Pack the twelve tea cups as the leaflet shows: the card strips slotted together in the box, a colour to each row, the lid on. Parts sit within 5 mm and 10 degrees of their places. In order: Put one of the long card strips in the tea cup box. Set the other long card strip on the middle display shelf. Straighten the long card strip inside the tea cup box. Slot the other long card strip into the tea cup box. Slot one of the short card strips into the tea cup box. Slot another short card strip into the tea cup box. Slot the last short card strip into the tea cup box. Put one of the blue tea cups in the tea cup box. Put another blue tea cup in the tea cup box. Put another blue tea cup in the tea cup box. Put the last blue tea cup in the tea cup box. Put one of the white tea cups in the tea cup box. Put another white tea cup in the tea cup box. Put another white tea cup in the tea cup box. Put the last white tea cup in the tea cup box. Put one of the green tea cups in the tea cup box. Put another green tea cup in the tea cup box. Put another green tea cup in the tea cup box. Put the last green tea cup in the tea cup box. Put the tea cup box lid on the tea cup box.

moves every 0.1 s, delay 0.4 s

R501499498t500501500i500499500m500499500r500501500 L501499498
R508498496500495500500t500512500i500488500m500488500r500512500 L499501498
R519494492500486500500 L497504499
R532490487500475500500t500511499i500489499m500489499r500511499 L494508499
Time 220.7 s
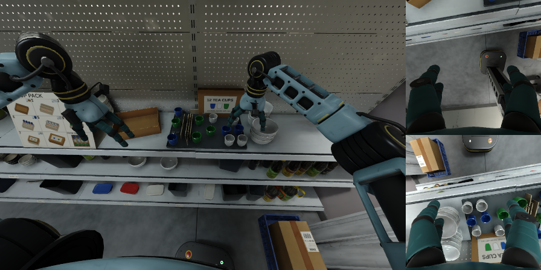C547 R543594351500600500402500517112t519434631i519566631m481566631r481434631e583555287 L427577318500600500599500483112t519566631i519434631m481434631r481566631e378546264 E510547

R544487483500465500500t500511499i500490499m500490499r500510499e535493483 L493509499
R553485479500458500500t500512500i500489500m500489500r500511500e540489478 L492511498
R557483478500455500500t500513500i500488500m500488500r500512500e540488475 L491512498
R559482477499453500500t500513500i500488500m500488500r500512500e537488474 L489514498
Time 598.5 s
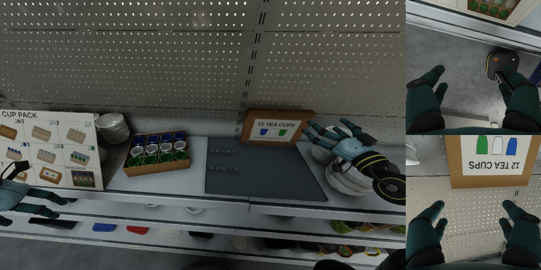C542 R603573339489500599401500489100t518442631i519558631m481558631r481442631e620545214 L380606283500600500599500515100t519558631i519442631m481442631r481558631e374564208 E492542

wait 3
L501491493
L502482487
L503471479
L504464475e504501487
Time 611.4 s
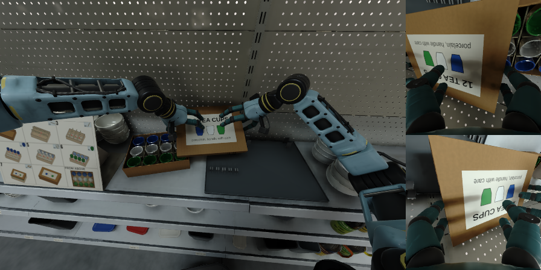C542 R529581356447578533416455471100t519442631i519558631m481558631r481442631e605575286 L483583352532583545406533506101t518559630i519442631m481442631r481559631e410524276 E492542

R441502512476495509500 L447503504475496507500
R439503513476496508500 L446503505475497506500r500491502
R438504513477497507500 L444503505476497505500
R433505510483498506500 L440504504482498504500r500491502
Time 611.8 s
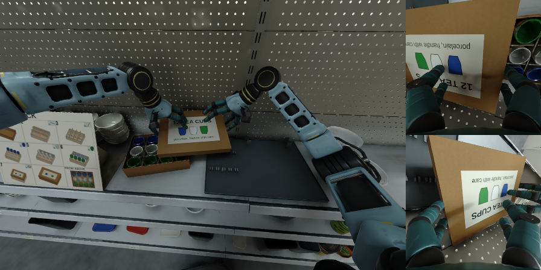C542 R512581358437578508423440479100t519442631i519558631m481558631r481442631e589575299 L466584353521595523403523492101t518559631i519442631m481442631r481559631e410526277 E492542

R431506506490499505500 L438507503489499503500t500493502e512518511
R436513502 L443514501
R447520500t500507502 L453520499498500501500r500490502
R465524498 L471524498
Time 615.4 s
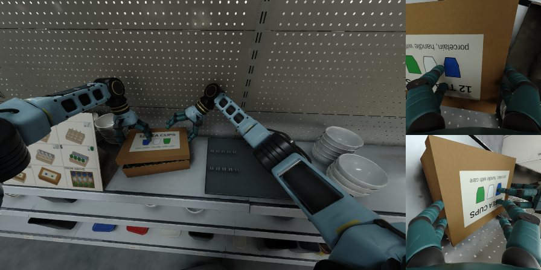C542 R474599363431570481429430496100t519442631i519558631m481558631r481442631e549572306 L427603354511599491402509483100t519558631i519442631m481442631r481558631e410541282 E492542

R494502490504500502500 L500505492505500498500
R492501493503500500500 L499506494503500497500t499494502
R490501496501500498500 L497508496502500495500
R488501497501500497500 L496510497501500494500
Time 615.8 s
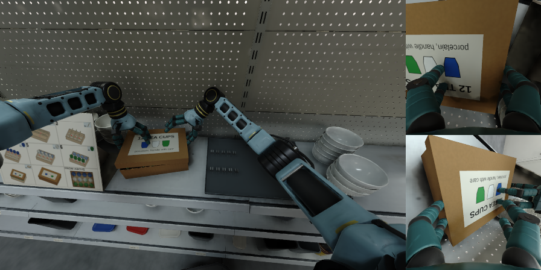C542 R473600359431571486430429492101t519442631i519558631m481558631r481442631e554577305 L426604351510600498402509483099t519557631i519442631m481442631r481558631e404538278 E492542

R488502497501500497500r500510502 L496511497501500494500t500495501
R488504496501500498500t499510502 L496512498501501494500
R489505497500500499500 L497512498r500491502
R491506497 L499510499
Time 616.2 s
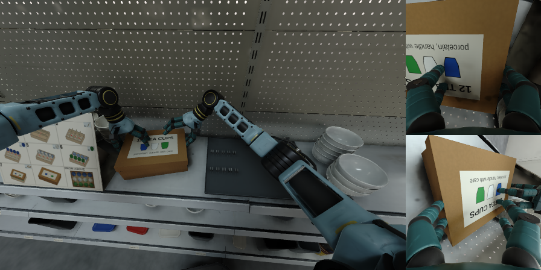C542 R471601358432572489429431488101t519442631i519558631m481558631r481442631e556578305 L425606350511599502402511484099t518558631i519442631m481442631r481558631e400539275 E492542

R493506498 L502509499
R497507499t500509502 L505509500t501496500
R500507500 L508510501
R504505501 L512509502t501496501
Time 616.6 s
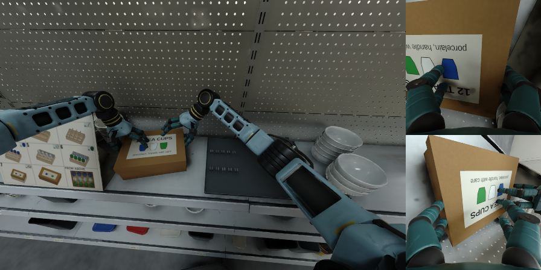C542 R469602358435575489426434488100t518442631i519558631m481558631r481442631e553577306 L423609350516599503403516484099t518557632i519442631m481442631r481557631e397541275 E492542

R508503502 L516509502t500496501
R511503503t501509502 L519509503i500501501r500490502
R513502503t501509502 L520509503i500501501m500501501r500489502e512501510
R513501503 L521508503t500493502r500487503e512501510
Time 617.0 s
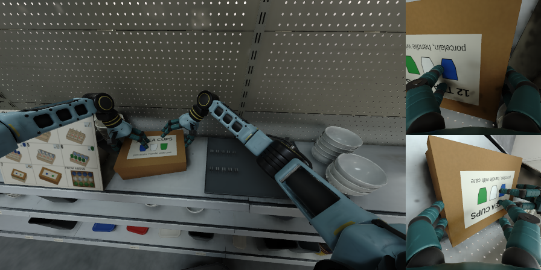C542 R470604358436576489425435488100t518442631i519558631m481558631r481442631e553577306 L423611351517598504403518484101t519558631i519441631m481441631r481558631e397542275 E492542

R511500503r500508502 L519508503t500491503r500486503
R508500502t500507501 L517508502t500490503r500484503
R505500501r500507501 Lt500489503
Rt500506501r500506501 Lt500488503r500482503
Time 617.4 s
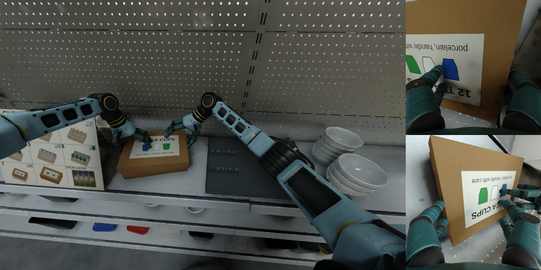C542 R473606360435575489426434488099t519443632i519558631m481558631r481443631e556578306 L427611352517598504403518484104t519561630i519442631m481442631r481562630e400543277 E492542

Rt500505501 Lt499487503
Rr500505501 Lt499486504r500481504
Lr500480504
Rt500504500r500505501 Lt500485503r500480504
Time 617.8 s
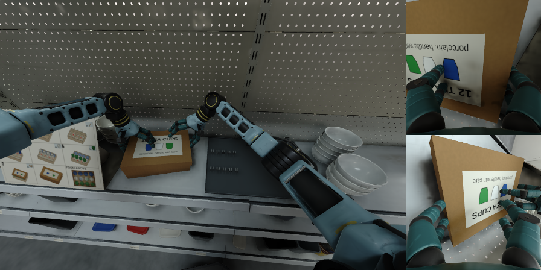C542 R476606360435575489426434488098t519444632i519558631m481558631r481444632e557579306 L430611353517598504403518484104t519562630i519442631m481442631r481562630e402542279 E492542

Rr500505501 Lt500485503i500502501r500479504
R499499500r500505501 Lt500492502i500506501m500505501r500487503
R498497500t499505501 L507505500t500492502i500511502m500511502r500486503
R497495500t499505501 L505503500r500487503
